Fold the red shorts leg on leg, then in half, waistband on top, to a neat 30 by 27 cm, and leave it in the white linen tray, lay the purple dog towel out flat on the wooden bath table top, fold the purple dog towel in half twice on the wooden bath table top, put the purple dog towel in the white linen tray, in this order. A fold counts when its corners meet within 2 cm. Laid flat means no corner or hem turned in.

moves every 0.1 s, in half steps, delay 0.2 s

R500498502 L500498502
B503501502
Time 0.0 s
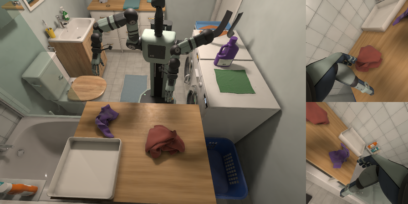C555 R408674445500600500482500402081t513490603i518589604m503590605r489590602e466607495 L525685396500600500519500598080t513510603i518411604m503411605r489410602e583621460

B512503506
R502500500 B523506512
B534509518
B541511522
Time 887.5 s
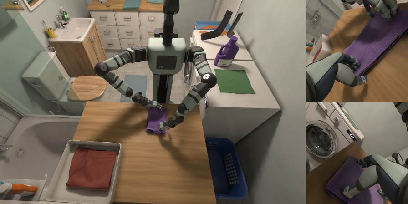C555 R506742406525597499597475495081t514494602i518588604m503590605r490590602e421654424 L523744363515599499599485493033t513484605i518438605m503438605r489438603e584656400

Rt500498500 L504500502
Rt500498500 L506498502
L508498502
L510498502m499500500
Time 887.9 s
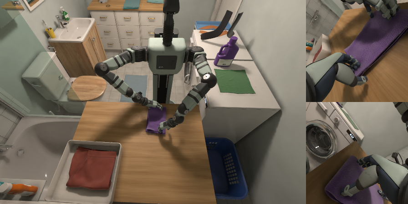C555 R506742406525597499597475495081t513490603i518588604m503590605r490590602e421654424 L523744363515599499599485493034t513484605i518437605m504437605r489438603e585656400

Rt500499499 L510498502m499501500
L508498502
L508498502
Rt500501500 L508498502m500501500e502510500
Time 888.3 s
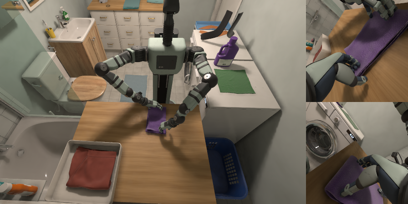C555 R506742406525597499597475495081t513489603i518588604m503590605r490590602e421654424 L525743362515599499599485493034t513484605i518437605m503437605r489438603e586655400

L506498504
Rt500502501 L506498504
Rt500503501 L506498502
hold
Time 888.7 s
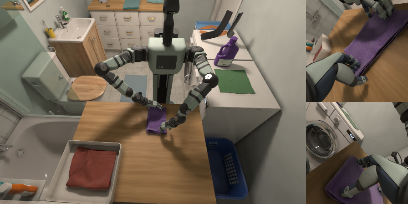C555 R506742406525597499597475495081t513490603i518588604m503590605r490590602e421654424 L526743363515599499599485493033t513484605i518437605m503437605r489438603e587656400

Rt501503501
Rt501503501
hold
hold
Rt500501500
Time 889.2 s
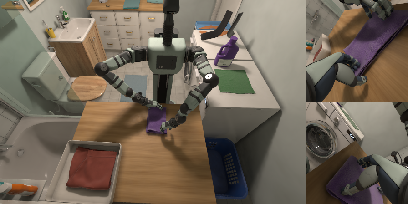C555 R506742406525597499597475495081t513493604i518588604m503590605r490590602e421654424 L526743363515599499599485493033t513484605i518437605m503438605r489438603e588656401

Rt500500499
R502498502 L502498502
R502490502 L502492502
R502482502 L504486502
R500476504t500497500 L504478502
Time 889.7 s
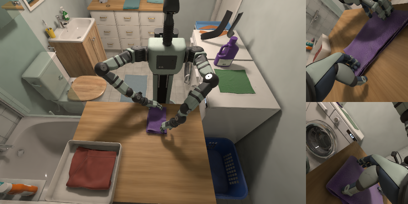C555 R506741406525597499597475495081t513494603i518588604m503590605r490590602e421654424 L526743362515599499599485493033t513484605i518437605m503438605r489438603e588655401

R496470502t500496500 L506474502
R492472500500506500500 L510474500500498504500
R488478498500512498500 L514478496500496510500
R480484495500516498500t500499500 L520482491500494514500
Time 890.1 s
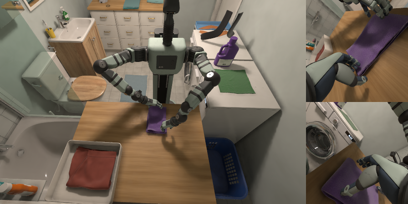C555 R505735406525597498597475494081t513490603i518588604m503590605r490590602e419650427 L527738362514599499599486494033t513484605i518437605m503438605r489438603e590652401

R474486489500520500500 L524484487500492514500
R466488485500520500500 L526486485500494514500
R461488481500520498500 L526486485500494516500
R459490479498520498500 L528488483498494516500
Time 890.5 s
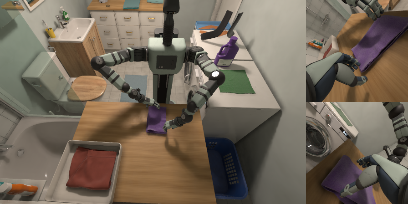C555 R499732403525597495595474480081t513489603i518588604m503590605r490590602e413650435 L532734359503600500600497499033t513484605i518437605m503438605r489438603e598653403

R459494477498518500500 L529490481498494514500
R461496477500518500500 L529492481500492514500
R463496475500520498500 L527496481500492514500
R467498477498520498500 L526498483500494514500
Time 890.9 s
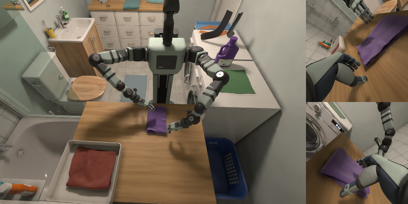C555 R490731398525596490590473467081t513489603i518588604m503590605r490590602e408651443 L537732355492600499600508504033t513484605i518437605m503438605r489438603e605656405

R469498477498518498500 L524498485498494514500
R471498477498518498500 L522500485498494514500
R471500475498518498500 L522500487498494514500
R473500473498518496500 L524500485498492514500
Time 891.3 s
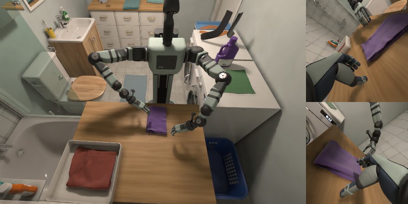C555 R482730392526596486584471454081t513489603i518588604m503590605r490590602e405653448 L542732351482598498598518508033t513484605i518437605m503438605r489438603e610660406

R473500473498518496500e494514510 L524500485498492514500
R473502473498518498500 L522500487498494514500
R475502473498518498500 L522500487496494512500
R479502473498516498500 L520502487498494512500
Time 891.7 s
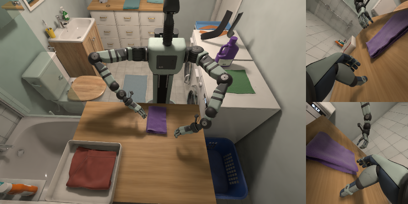C555 R476731385526595481576468444081t513489603i518588604m503590605r490590602e403656451 L546732347471596496595529513033t513484605i518437605m503438605r489438603e614664408

R483502476498514498500 L518502489498494510500
R485502482498510498500 L514502494498496508500
R492500490498506498500 L508500496
L504500500500498502500
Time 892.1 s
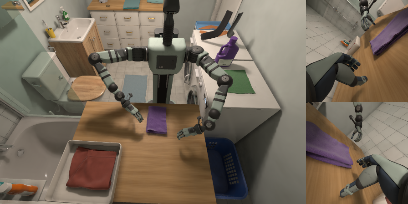C555 R472732379525594477569466436081t513489603i518588604m503590605r490590602e404656451 L550733345465593493592536516033t513484605i518437605m503438605r489438603e616668410

hold
R500498502
hold
Rt500502501i500498501m500497501r500497500 L500498504
R502498498500498502500t500505501i500495501m500494500r500493500 L496498506500502498500
R506498492502494504500t500509501i500491501m500491500r500490500 L492498508500504496500
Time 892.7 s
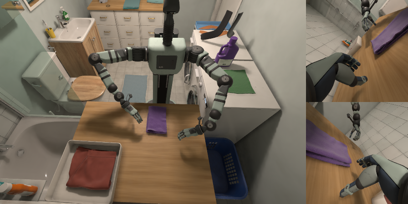C555 R471732379525594476568465436081t513489603i518588604m503590605r490590602e404657451 L550733344464593493591537517033t513484605i518437605m503438605r489438603e616668410

R508500488504490506500t500510501i500490500m500489500r500489500 L486498512500504494500
R510500486504486508500t499511500i500490500m500489500r500489500 L482500517502504490500
R513498482504482508500t499511500i500490500m500489500r500489500 L479500521502506488500
R515498480506480510500t500511500i500489500m500489500r500489500 L477498521502508488500
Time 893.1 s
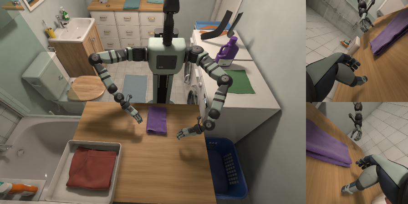C555 R472732376523595480573469439066t513499605i518577606m503579605r490578602e406654445 L548733346467594494593533515033t513484605i518437605m503438605r489438603e615666409

R515500480506480510500t500511500i500489500m500489500 L477500521502508488500
R515500480506482510500t500506500i500498500m500499500 L477500521502508488500
R515502482506482510500t501521496i500490498m500494498r500496500 L475500521500508486500e478490489
R516500484506480510500t500499500i500498500m500498500r500498500 L477500521500508486500
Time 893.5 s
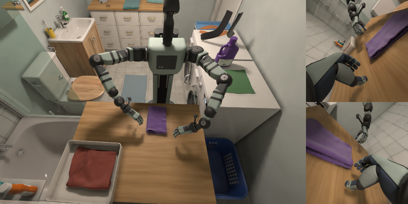C555 R475732372519597487583477450040t513512605i518565606m504565605r490566602e413649435 L543734350476597497596524510033t513484605i518437605m503438605r489438603e611662407

R518500483504480510500t500499500m500496500r500497500 L477502519502508488500
R518502485504480510500t500494501m500499501 L478502517502506488500
R520506487504480510500 L479504519502506488500
R522506485504480512500 L477506519500506488500
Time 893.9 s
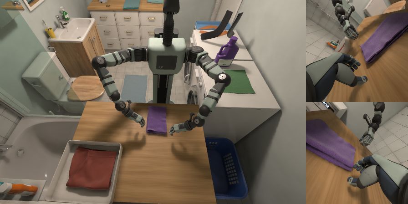C555 R479733368513599494591485462033t513516604i518562606m504563605r490563602e421646426 L538734354486599499599515505033t513484605i518437605m503438605r489438603e606659405

R524508485502480512500 L475510519500506488500
R524512487502482510500 L475514519500506488500
R522516489502482510500 L478516515500506490500
R518518491502482512500 L484518512500506490500
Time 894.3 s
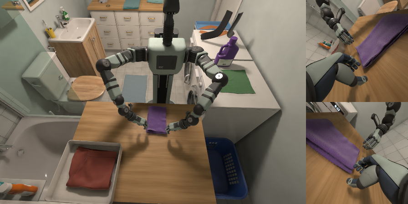C555 R483734365506600498597493475033t513516604i518562606m504562605r490563602e428645420 L533736357494600500600506501033t513484605i518437605m503438605r489438603e602657403

R510520498502486508500 L492520508500506492500
R504520500500490504500 L496520504500504496500
R502522502 L498522504
R500522504 L500520504
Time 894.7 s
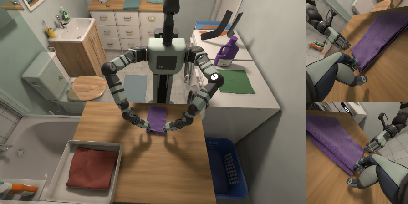C555 R486739363499600500599501488033t513516604i518562606m504562605r490563602e437647413 L530741359502600500600498496033t513484605i518437605m503438605r489438603e595658402

R500518502 L502516502
R502512502 L502510502
R502504502
hold
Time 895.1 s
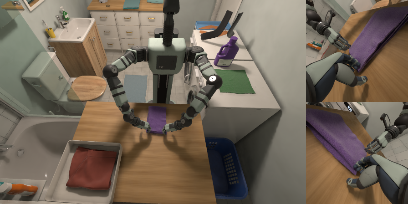C555 R486744363499600500599501489033t513516604i518562606m504562605r490563602e438650412 L529745359502600500600498495033t513484605i518437605m503438605r489438603e594660401

hold
hold
Li500501500
Ri500500499
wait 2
R500492502t500498500i500503500m500503500r500503500 L502494502
R500484502t500494500i499507500m500507500r500506500 L502486502
R500476502t500491500i500510500m500510500r500509500 L502476502
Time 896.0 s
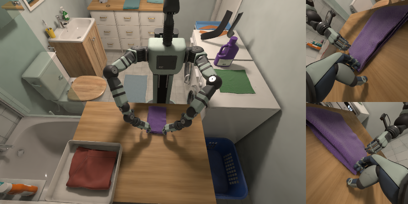C555 R486744363499600500599501489033t513516604i518562605m504562605r490563602e438650412 L529745359502600500600498495033t513484605i518438605m503438605r489438603e594660401

R498470502t500489500i500511500m500511500r500511500 L504470502
R496468504500502500500t500488500i500510500m500511500r500511500 L508468502500498504500
R496468506500502498500t500488500i500510500m500511500r500511500 L514470500500494508500i500499500
R494472508500504496500t500488500i500511500m500511500r500510500e480496513 L526472491500492512500
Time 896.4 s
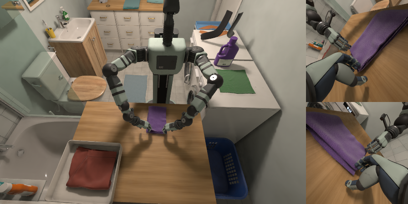C555 R486739363499600500599501489054t513507604i518574605m503573605r490573602e437646414 L530740359501600500600499496032t513484605i518438605m503438605r489438603e596657402

R492476512500504494500t500489499i500510500m500511500r500510500 L534474485498492514500
R492482514500504492500i500507499 L539480481498492516500e540514511
R494484512498504494500t500496499r500505500 L541486479500492516500e534522511
R494488512498504494500 L539492479501490518500e534528511
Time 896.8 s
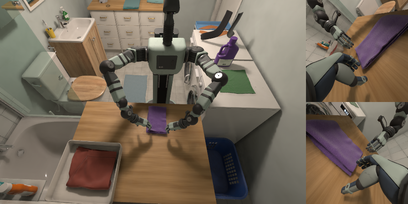C555 R484733364502600500599498486081t513492604i518587605m503587606r490586602e431644418 L535734356492600499600508501033t513484605i518437605m503438605r489438603e605657405

R494490510500506494500 L535496479499488518500e532530511
R496492510500506494500 L533498479497488520500e530530511
R496494510498504494500 L533500479497488520500
R496496510498504494500 L531500481499490518500
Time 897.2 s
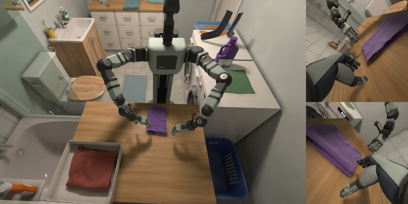C555 R483731366507600499598493482081t513490603i518589604m503589606r490590602e427644421 L543733351479598498597522509033t513484605i518437605m503438605r489438603e613662408

R496496508 L526500483498492516500
R498498506500502496500 L520500487498494512500
R500498504 L514498492498494508500
L506498496
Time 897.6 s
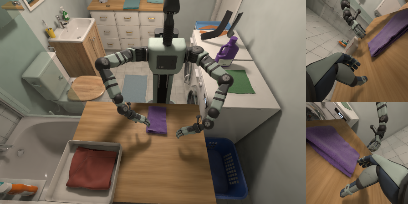C555 R482730368510599497597489480081t513489603i518589604m503589606r490590602e424645423 L549733347466594494593534516033t513484605i518437605m503438605r489438603e617667410

L502500502500500502500
hold
L500498502
hold
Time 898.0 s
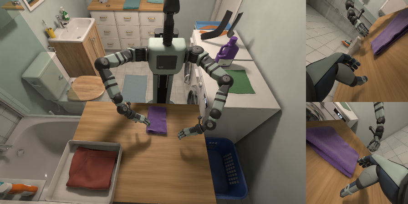C555 R482730368512599497597488480081t513489603i518589604m503589606r490590602e424645423 L550733346464593493591537517033t513484605i518437605m503438605r489438603e618669411

hold
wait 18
R506500504 L502498504500498500500t500502500i500499500m500498500r500498500
R516500504 L502496506500496500500t500505500i500495500m500495500r500494500
R526500501500496502500 L504494508500494502500t500509500i500492500m500491500r500491500
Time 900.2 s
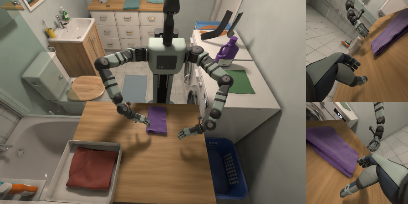C555 R483730368512599497597488480081t513489603i518589604m503589606r490590602e424645423 L550733346464593493591537517033t513484605i518437605m503438605r489437603e618668411

R534500501500494504500 L508494510498492502500t500511500i500490500m500490500r500490500
R540502503500494504500 L512494512498490500500t500512500i500489500m500489500r500489499
R542504503500494506500 L510490512500488502500t500512500i500489500m500489500r501489499
R542506501500494506500 L510488514500488502500t500512500i500489500m500488500r501489500
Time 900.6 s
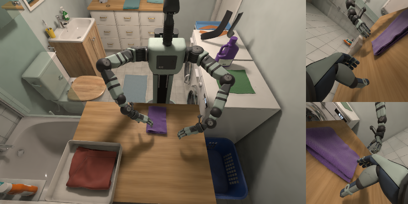C555 R490731368509600498598490483081t513489603i518589604m503589606r490590602e429644420 L552732347464593490590538523055t512495605i518426605m503427605r489426603e622668413

R540506501500494504500 L513490518498488500500t500511499i500492500m500489500r500489500
R534508501500496504500 L511488518498488502500t500508499i500492499m500491500r500493500
R532508501500494504500 L511488518500488502500r500495500
R528510501500494504500 L511486518500488502500r500497500
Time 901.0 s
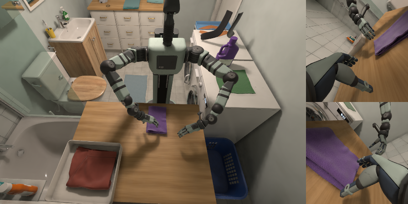C555 R498733368505600499599494487081t513489603i518589604m503589606r490590602e436644415 L554730350463592486587539531080t512509604i518414605m503413606r490413602e628667418

R524510501500494504500 L511486520500488502500
R520510501500494506500 L511486520500488500500
R518510501500494506500 L511484520498488500500
R512510502500496504500 L511484520498486502500
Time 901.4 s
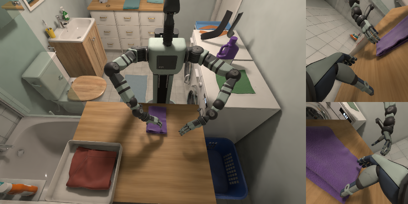C555 R503735368502600500600498491081t513489603i518589604m503589606r490590602e441644412 L557728353464592484583540538080t512510603i518411604m503411606r490410602e632666422

R508512502500496502500 L511482522498484502500
R506516502 L511480524498482502500
R506516502 L511480526500480502500
R506518502 L511478528500480502500
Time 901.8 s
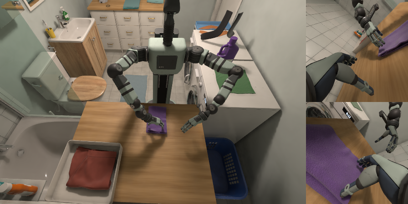C555 R507738368500600500600500495081t513489603i518589604m503589606r490590602e446646409 L560724358465591477577542548080t512510603i518411604m503411606r490410602e639665430

R504520502500498500500 L511478528498480502500
R502518502 L511480526498482500500
R502514500 L509480522498484500500
R500512502 L505484518498488500500
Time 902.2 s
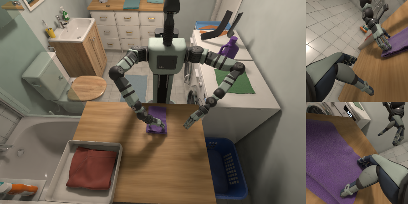C555 R508743368499600500600501496081t513489603i518589604m503589606r490590602e448649408 L562719363468590472568543559080t512510603i518411604m503411606r490410602e644664438

R498510502 L502490512500492500500
L502494506
L500498504
hold
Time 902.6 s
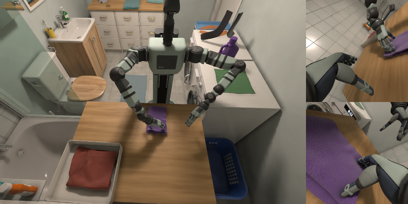C555 R508744367500600500600500496081t513489603i518589604m504589605r490590602e448650407 L564717365470590469564543564080t512510603i518411604m503411606r490410602e646663441

hold
hold
Rt500501500m499501500
hold
L496500500
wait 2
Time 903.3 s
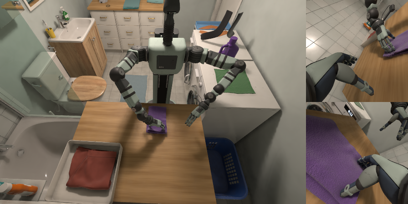C555 R508744367500600500600500496081t513489603i518589604m503589605r490590602e448650407 L564717365469590469564543563080t512510603i518411604m503411606r490410602e645664440

Ri500499500 L500498502
Ri500498500
Ri500497500
Ri500496501m500501499
Ri500495501
Ri500494502
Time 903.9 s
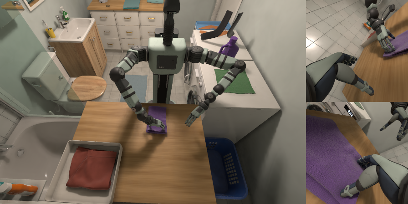C555 R508744367500600500600500496081t513489603i518586604m504589605r490590602e448651407 L563717365469590469564543563080t512510603i518411604m503411606r490410602e645664440

R494502502500502502500t500501500i500494502
R490502502500506502500t500502500i500493502m499502500
R484502504500512502500i500493502
R478502505500518500500t501502500i500493501m499501501
R474502505500522500500t501502500i500494501
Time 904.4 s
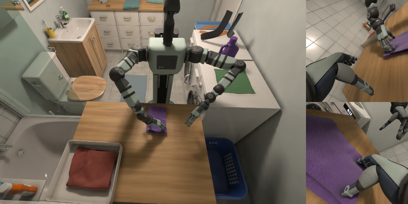C555 R507744368500600500600500492081t512491603i517582606m503590604r490590602e446650408 L564717365469590469564543563080t512510603i518411604m503411606r490410602e645664440

R472502507500524502500e470504513
R470504509500524502500t501501500
R470504509500526502500t501501500m499500500
R470502509500526502500
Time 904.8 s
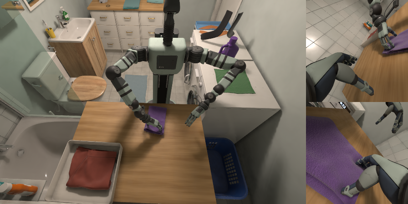C555 R502744368500600500597500475079t513493603i517580606m503591605r490590602e440650411 L563717365469590469564543563080t512510603i518411604m503411606r490410602e645664440

R470502509500524502500
R472504509502526502500m500499500
R472504511502526502500
R472502511500526502500
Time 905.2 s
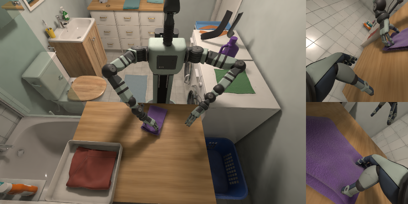C555 R497744369500600500591500460078t513494603i517580606m503590605r490590602e435650414 L563717365469590469564543563080t512510603i518411604m503411606r490410602e645664440

R472502511500526500500
R472504513500524500500
R474504515500524502500i500498500
R474502515502526502500
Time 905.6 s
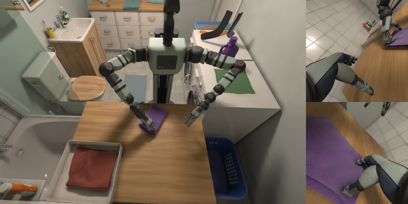C555 R491744371501600500581499441078t513494603i517579606m504590605r490590602e429649418 L563717365469590469564543563080t512510603i518411604m503411606r490410602e645664440

R474502515502526502500
R476502515500526502500
R476504517500526502500m499499501
R476504517500524502500i500498501e486508510
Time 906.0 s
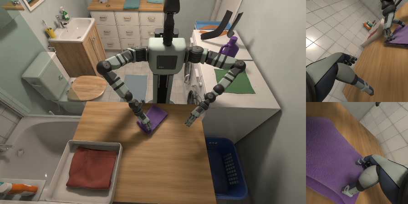C555 R487744374500600500568500427078t513494603i517579606m504590605r490590602e425649421 L563717365469590469564543563080t512510603i518411604m503411606r490410602e645664440

R476502517502524500500e484508512
R478502517502522500500i500497501m499498500
R482502515500520502500
R486504512500516502500i500498500
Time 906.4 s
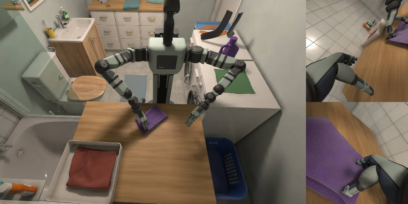C555 R483744377501600500555500416078t513494603i517579607m503590606r490590602e422649424 L563717365469590469564543563080t512510603i518411604m503411606r490410602e645663440

R490504510502512502500i500499500
Ri499500500
R496502504
Ri499500500
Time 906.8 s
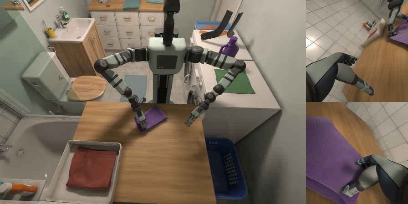C555 R481745378500600500547500412078t513494603i517580606m503589605r490590602e421649425 L563717365469590469564543563080t512510603i518411604m503411606r490410602e645663440

Ri500500499m500499500
Ri500501499
hold
hold
hold
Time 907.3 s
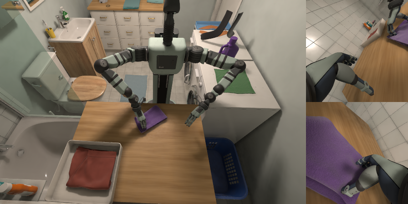C555 R481745378500600500547500412078t514494603i517580606m503590605r490590602e421649425 L563717365469590469564543563080t512510603i518411604m503411606r490410602e645663440

Ri500499500
Ri500498501
hold
Ri500497501
hold
Rt499500500
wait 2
Rm500499501
Ri500498500
hold
Ri500499500
Rt501500500
hold
Ri500498500
Rt500497500i500498501
hold
Rt500499500i500497501m500499500
hold
Rt500502500i500498500
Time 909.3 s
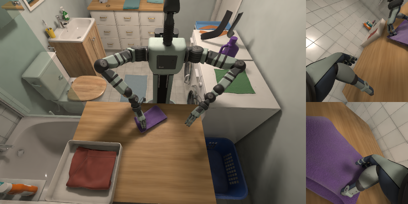C555 R481744378500600500547500412080t513492603i517579607m503589605r490590602e421649425 L563717365469590469564543563080t512510603i518411604m503411606r490410602e645663440

Rt500499501i500499500
Rt500499500i500500499m500499500
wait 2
R494502506500504500500i500499501m500499500
R490502508500508500500t500501500i500498501
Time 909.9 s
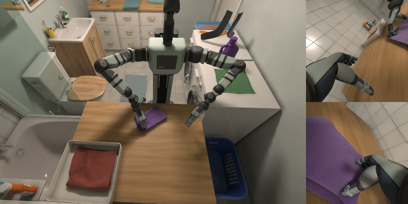C555 R481745378500600500547500412081t513491603i518580605m503590605r490590602e421649425 L563717365469590469564543563080t512510603i518411604m503411606r490410602e645663440

R488502512502514500500t500500501
R486502514502518502500t500499500
R484502516500522502500t500500499i499498500
R485502518500524500500t500501499
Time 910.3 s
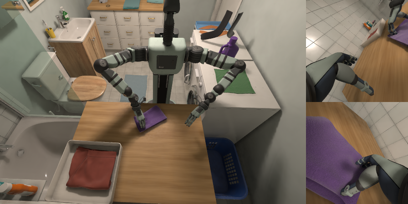C555 R479744380500600500539500408081t513491603i518580606m504590605r490590602e421649425 L563717365469590469564543563080t512510603i518411604m503411606r490410602e645663440

R485500520500524500500t500501500
R483500521502524500500t500498500
R485502520502526502500
R487502518500526502500
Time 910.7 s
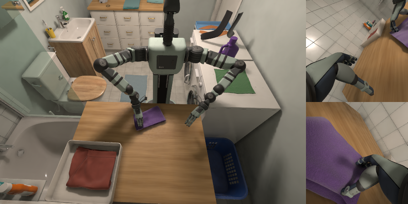C555 R476744383501600500522500402080t512491603i517579606m504589605r490590602e420648426 L563717365469590469564543563080t512510603i518411604m503411606r490410602e645663440

R489500518500524500500e512502488
R489502520502524500500
R489502520502524500500m499499500
R491500518500524500500
